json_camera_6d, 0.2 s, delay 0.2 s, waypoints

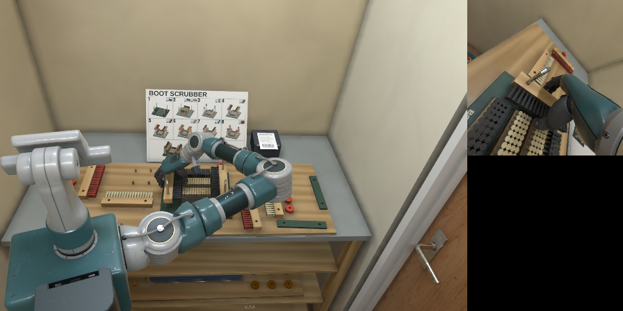R -222 101 1281, -7 69 72, -100 -1 -9, 65, tips 15 6 124, 24 86 126, 6 86 125, -10 43 58, -22 40 52. Base. Camera 996, 7 -76 -64
{"arm": {"position": [-0.222, 0.101, 1.281], "rotation": [0.060, 0.726, -0.685, -0.996, -0.006, -0.094], "gripper": 0.065, "thumb": [0.015, 0.006, 0.124], "index": [0.024, 0.086, 0.126], "middle": [0.006, 0.086, 0.125], "ring": [-0.010, 0.043, 0.058], "little": [-0.022, 0.040, 0.052]}, "base": [0.000, 0.000, 0.000]}

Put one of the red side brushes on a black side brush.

{"arm": {"position": [-0.269, 0.061, 1.260], "rotation": [0.060, 0.726, -0.685, -0.995, -0.007, -0.095], "gripper": 0.068, "thumb": [0.015, 0.005, 0.124], "index": [0.024, 0.089, 0.126], "middle": [0.006, 0.088, 0.125], "ring": [-0.010, 0.040, 0.065], "little": [-0.021, 0.039, 0.056]}, "base": [0.000, 0.000, 0.000]}
